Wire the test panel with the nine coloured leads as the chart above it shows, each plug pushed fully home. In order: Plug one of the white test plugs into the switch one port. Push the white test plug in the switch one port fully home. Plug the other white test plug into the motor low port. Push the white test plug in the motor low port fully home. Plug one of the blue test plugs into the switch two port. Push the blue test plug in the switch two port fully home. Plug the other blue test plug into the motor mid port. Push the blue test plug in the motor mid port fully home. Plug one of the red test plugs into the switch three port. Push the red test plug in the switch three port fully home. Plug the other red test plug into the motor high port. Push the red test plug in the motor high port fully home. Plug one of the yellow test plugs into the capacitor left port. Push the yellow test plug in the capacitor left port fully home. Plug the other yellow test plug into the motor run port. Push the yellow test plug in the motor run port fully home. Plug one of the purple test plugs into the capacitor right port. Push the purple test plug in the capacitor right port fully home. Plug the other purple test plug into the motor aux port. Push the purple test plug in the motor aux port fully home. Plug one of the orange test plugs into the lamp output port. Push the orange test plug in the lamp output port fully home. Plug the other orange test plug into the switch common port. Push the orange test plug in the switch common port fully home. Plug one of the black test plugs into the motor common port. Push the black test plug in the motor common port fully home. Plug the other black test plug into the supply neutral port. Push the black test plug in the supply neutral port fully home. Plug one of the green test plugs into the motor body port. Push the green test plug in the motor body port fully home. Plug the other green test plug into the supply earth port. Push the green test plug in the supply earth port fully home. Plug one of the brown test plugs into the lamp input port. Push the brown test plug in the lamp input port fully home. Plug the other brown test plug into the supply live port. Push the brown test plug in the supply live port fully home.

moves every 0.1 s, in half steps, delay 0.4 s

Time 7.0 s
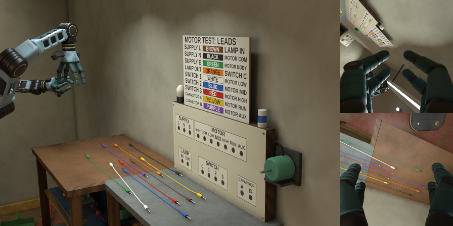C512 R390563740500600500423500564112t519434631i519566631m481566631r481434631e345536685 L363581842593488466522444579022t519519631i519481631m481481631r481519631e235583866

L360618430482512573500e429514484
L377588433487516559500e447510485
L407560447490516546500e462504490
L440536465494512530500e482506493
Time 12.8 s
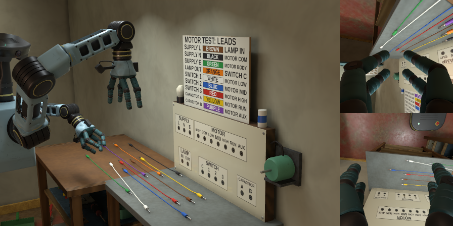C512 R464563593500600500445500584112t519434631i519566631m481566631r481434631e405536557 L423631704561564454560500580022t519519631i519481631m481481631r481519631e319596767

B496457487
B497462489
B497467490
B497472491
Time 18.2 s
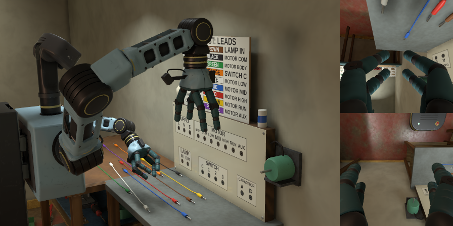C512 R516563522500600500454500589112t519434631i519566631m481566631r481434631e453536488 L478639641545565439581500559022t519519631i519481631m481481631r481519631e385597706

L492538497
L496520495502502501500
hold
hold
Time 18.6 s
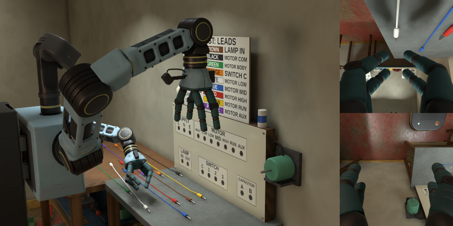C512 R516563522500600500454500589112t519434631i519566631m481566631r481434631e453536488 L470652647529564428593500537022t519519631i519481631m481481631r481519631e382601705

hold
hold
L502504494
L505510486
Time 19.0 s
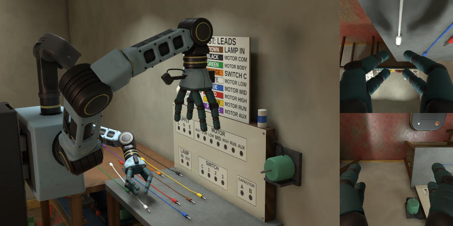C512 R516563522500600500454500589112t519434631i519566631m481566631r481434631e453536488 L470656646527564428594500535022t519519631i519481631m481481631r481519631e383603704

L511522476
L515530467
L517536465e533518493
L514534468
L509528479
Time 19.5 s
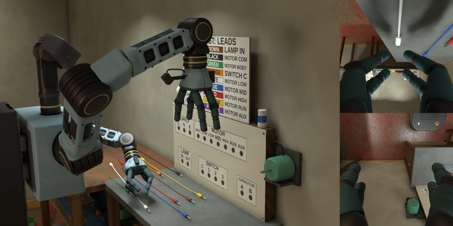C512 R516563522500600500454500589112t519434631i519566631m481566631r481434631e453536488 L470657645527564428594500535022t519519631i519481631m481481631r481519631e383604704

L503520490
L499510494
hold
hold
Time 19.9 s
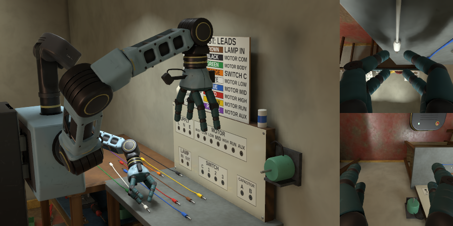C512 R516563522500600500454500589112t519434631i519566631m481566631r481434631e453536488 L473663639527564428594500535022t519519631i519481631m481481631r481519631e388607703

hold
L497500500
L497504500
L497506500
L500506500
L500506500
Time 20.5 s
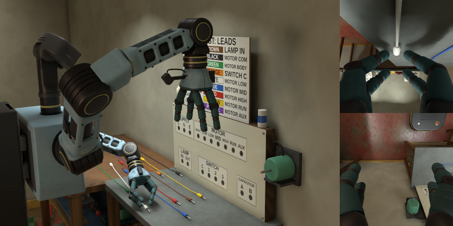C512 R516563522500600500454500589112t519434631i519566631m481566631r481434631e453536487 L474665638527564428594500535022t519519631i519481631m481481631r481519631e390608703

L498506499
hold
L497504500
L497504500
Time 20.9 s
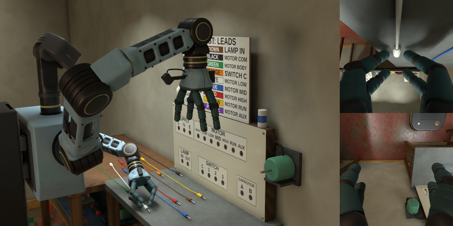C512 R516563522500600500454500589112t519434631i519566631m481566631r481434631e453536487 L474666639527564428594500535022t519519631i519481631m481481631r481519631e390609702

L497506500
L498506499
L498500499
hold
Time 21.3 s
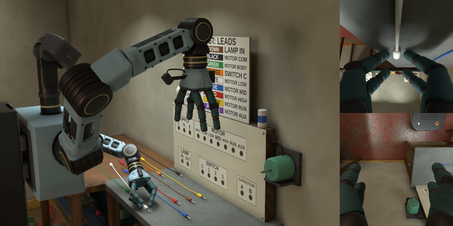C512 R516563522500600500454500589112t519434631i519566631m481566631r481434631e453536487 L474667639527564428594500535022t519519631i519481631m481481631r481519631e390609702

hold
Li500499501
hold
hold
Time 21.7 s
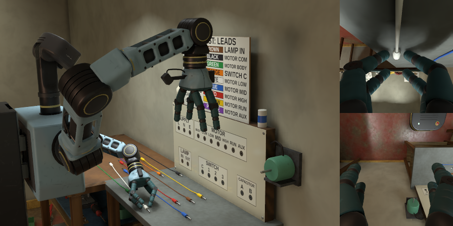C512 R516563522500600500454500589112t519434631i519566631m481566631r481434631e453536488 L474667639527564428594500535022t518519631i519481631m481481631r481519631e390609702

L498502499t500499500i500501500m500501500r500499500
L498504499t500496498i500506498m500505498r500494498
Lt500492497i500512496m500511496r500489496
Lt500490497i500515495m500514495r500486495
L500498500
L499490502t500494499i500510497m500507498r500493498
L497478500t500494498
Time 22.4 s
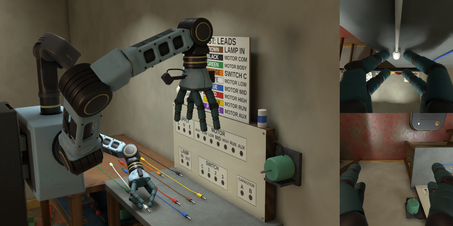C512 R516563522500600500454500589112t519434631i519566631m481566631r481434631e453536488 L474667639527564428594500535020t518518631i519482631m481482630r481517631e390609702

L497466500t500496499i500506499m500501501r500499501
L498460499t500498500i500502500m500497502r500503502
L498458499
L498464499i500504499m500499501r500501501
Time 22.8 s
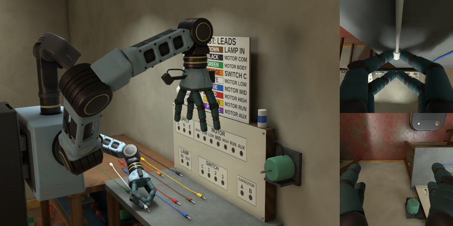C512 R516563522500600500454500589112t519434631i519566631m481566631r481434631e454536488 L474667639527564428594500535008t518512629i519489629m481493627r481506627e390609702

L498474499t500497499i500505498
L498484499m500501500r500499500
Lt500496499
hold
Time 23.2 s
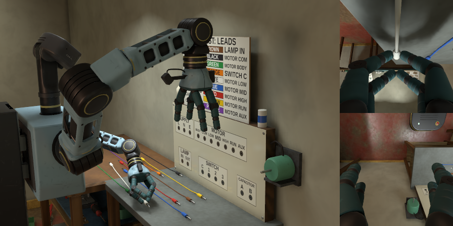C512 R516563522500600500454500589112t519434631i519566631m481566631r481434631e453536488 L474661638527564428594500535009t518513630i519488630m481491629r481508629e389607703

hold
Li500506498m500501500r500499500
hold
L500496503500496500500
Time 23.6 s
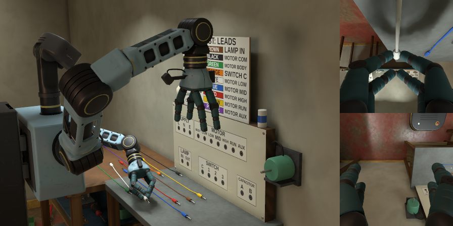C512 R516563522500600500454500589112t519434631i519566631m481566631r481434631e453536488 L474658638527564428594500535008t518512630i519488630m481492629r481508629e389606703

L507492508500488500500
L519488517500474500500
L535484527500456500500
L546482535500440500500
L556484542503428500500m500501499r500499499
L559486545501420498500t500495498i500508497m500503498r500497498
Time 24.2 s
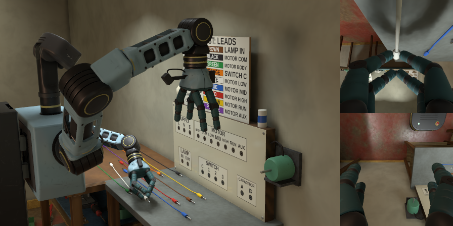C512 R516563522500600500454500589112t519434631i519566631m481566631r481434631e453536487 L474657639528564429593500537008t518512630i519488630m481492629r481507629e388606704

L560486546500418500500t500494498i500510497m500504498r500496498
L562484547498418499500t500493497i500511496m500505498r500495498
L563484546500418497500t500492497i500512496m500506498r500494498
L565484547501416498500t500491496i500513494m500507497r500493497
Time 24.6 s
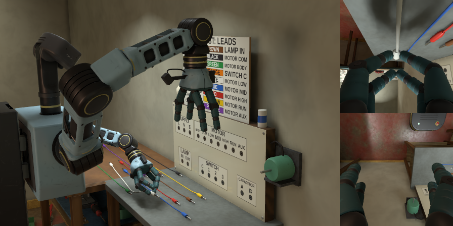C512 R516563522500600500454500589112t519434631i519566631m481566631r481434631e453536487 L482655645547565441578500563008t518512630i519488630m481492629r481507629e386603704

L565482550501414498500m500507497
L566482553501412498500i500514494r500493497e568544474
L566484553502412497500m500507497e580542468
L562484550502416497500
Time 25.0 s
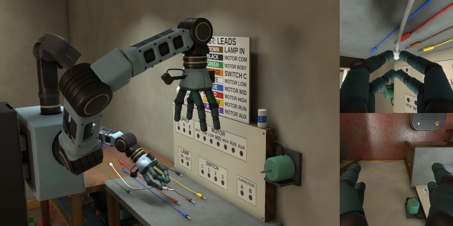C512 R516563522500600500454500589112t519434631i519566631m481566631r481434631e453536488 L493653653568566468542501591007t518512630i519489631m481494628r481506628e388604704

L560488546501424498500
L558492542501436498500
L555498537501454498500
L550504530500470500500
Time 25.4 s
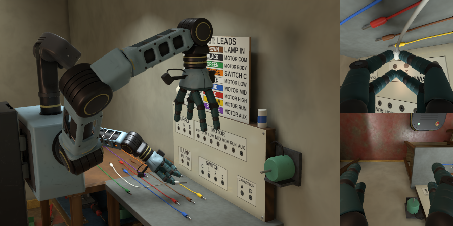C512 R516563522500600500454500589112t519434631i519566631m481566631r481434631e453536487 L504651662575566503495500600006t518511630i519489630m481494628r481506628e397611700

L544508528
L536508522
L526506515
L516504509
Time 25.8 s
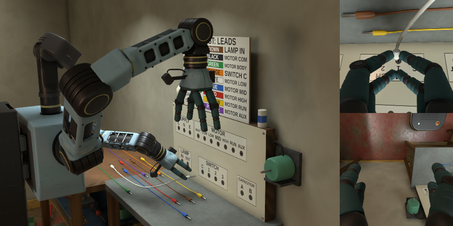C512 R516563522500600500454500589112t519434631i519566631m481566631r481434631e453536487 L514650670569566531459500591006t518511630i519489630m481494628r481506628e411615694

Lt500493498i500511495m500505498r500495498
Lt500496499i500507497m500501500r500499500
Lt500497499i500506498m500499500r500501500
hold
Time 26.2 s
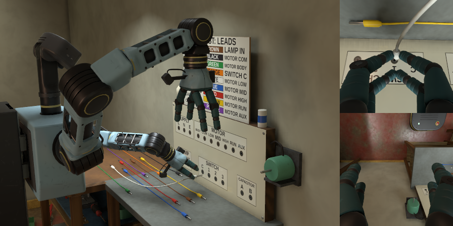C512 R516563522500600500454500589112t519434631i519566631m481566631r481434631e453536487 L521651674566566535453500588006t518511630i519489630m481494628r481506628e416616690

Li500506498
L499500502m500501500r500499500
L503500500
L506502499
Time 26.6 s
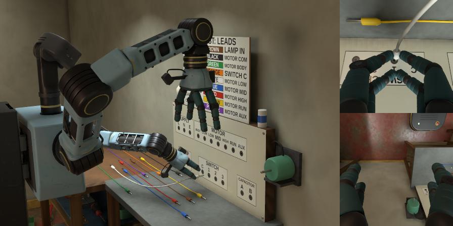C512 R516563522500600500454500589112t519434631i519566631m481566631r481434631e453536487 L522651675566566535453500588007t518512630i519489631m481493629r481507629e417616690

L508502499
L510502500500498500500
L513500503
L515500507
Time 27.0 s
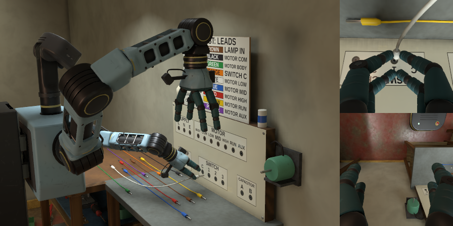C512 R516563522500600500454500589112t519434631i519566631m481566631r481434631e453536487 L522651675566566535453500588007t518512630i519488631m481492629r481507629e417616690

L518498509
L519498512
L519498512
L517498511501500498500
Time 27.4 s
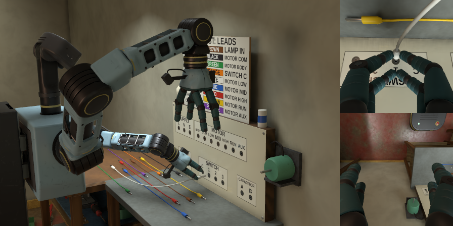C512 R516563522500600500454500589112t519434631i519566631m481566631r481434631e453536487 L524652675566566536452500588007t518512630i519488631m481492629r481507629e419616689

L511498508505500494500
L506498505507500488500t500497499i500505498
Lt500499500i500502500
L499500502503500492500t500501500i500499500m500499500r500501500
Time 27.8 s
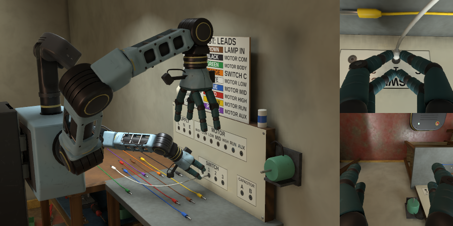C512 R516563522500600500454500589112t519434631i519566631m481566631r481434631e453536487 L528652677566566536452500588007t518512630i519488631m481492629r481507629e421616687

L499500502t500504500i500496500m500496500r500504500
Lt500506500i500494500m500494500r500506500
Lt500506500i500494500m500492501r500509501
Lm500493501r500508501
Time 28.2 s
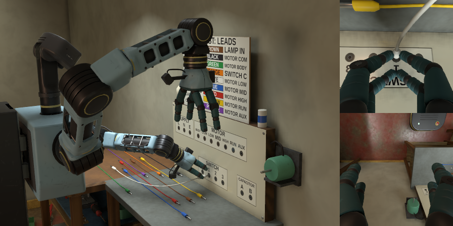C512 R516563522500600500454500589112t519434631i519566631m481566631r481434631e453536487 L530652677569562538452500588007t518512630i519489631m481492629r481507629e421616687

Lm500494501r500506501
Lm500496501
Li500499500r500502501
L497500500501500498500
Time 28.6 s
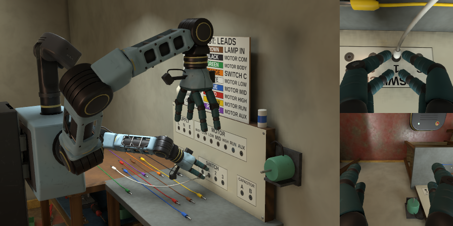C512 R516563522500600500454500589112t519434631i519566631m481566631r481434631e453536487 L530652678570561538452500588018t518517631i519484631m481487629r481513629e421617687

L494500498504502491500
L491502496508502483500
L486506495513502477500
L483508492515502471500
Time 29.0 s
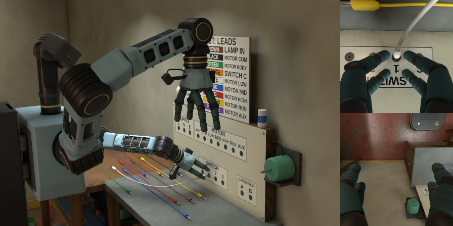C512 R516563522500600500454500589112t519434631i519566631m481566631r481434631e453536487 L530652678570561538452500588022t518519631i519481631m481482631r481518631e421617687

L480506493515502471500
L482502491513504473500
L488500493510502480500
hold
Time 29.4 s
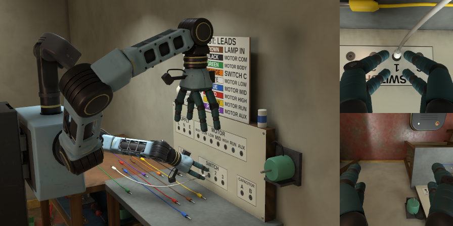C512 R516563522500600500454500589112t519434631i519566631m481566631r481434631e453536487 L529652677575552540453500588022t518519631i519481631m481481631r481519631e419618687

hold
L497500500
hold
hold
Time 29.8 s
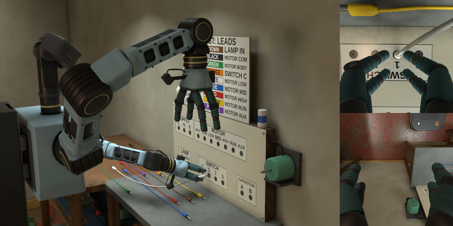C512 R516563522500600500454500589112t519434631i519566631m481566631r481434631e453536487 L527653676582538542454500589022t518519631i519481631m481481631r481519631e414622688

hold
hold
L498500503
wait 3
L490498500503500492500t500496500i500505500m500504500r500495500
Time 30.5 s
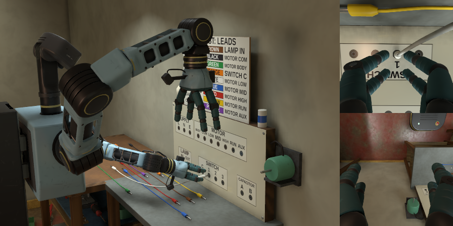C512 R516563522500600500454500589112t519434631i519566631m481566631r481434631e453536487 L527653676582537543454500589022t518519631i519481631m481481631r481519631e414623687

L486500499507500488500
L486500499508500483500r500495500e487508500
L490500497509500482500t500496500i500505500m500504500r500495500e491508498
L492500497508500483500i500505500m500504500r500495500
L495500496507500488500t500496500i500505500r500495500
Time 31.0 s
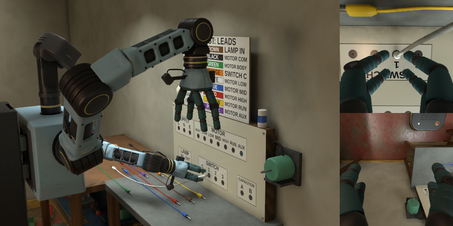C512 R516563522500600500454500589112t519434631i519566631m481566631r481434631e453536487 L526653676583537543454500589021t518518631i519482631m481482631r481518631e413623687

L496498499506500489500t500496500i500505500m500504500r500495500
L496500499i500505500m500504501r500495500
Lt500501501i500500499r500495500
L497500500i500500499m500504500
